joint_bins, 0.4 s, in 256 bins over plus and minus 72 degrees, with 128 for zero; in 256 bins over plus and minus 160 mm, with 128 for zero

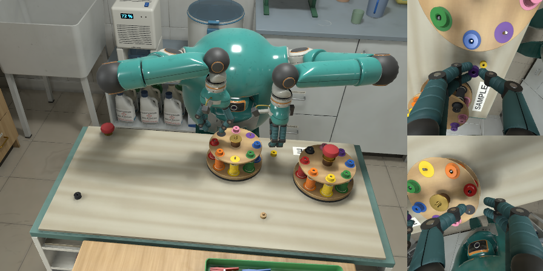R joints 133 62 -64 120 -61 99 24, 372 -90 129, 0 0 -100, -38 -93 0, 31, tips 0 -25 145, 12 23 146, -12 23 147. L joints 137 65 -78 118 -64 91 -95, 403 95 98, 0 -1 -100, -100 -2 0, 10, tips 0 14 145, 12 -13 146, -12 -14 146. Torso joints 357. Base. Camera 1326 -158 920, -76 3 -65, 3 100 1

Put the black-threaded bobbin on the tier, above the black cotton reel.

114 153 131 126 121 132 99 63 128 128 128 128 128 128 128 128 128 138 116 129 126 135 127 158 0 128 128 128 128 128 128 128 128 128 129 128 128 128
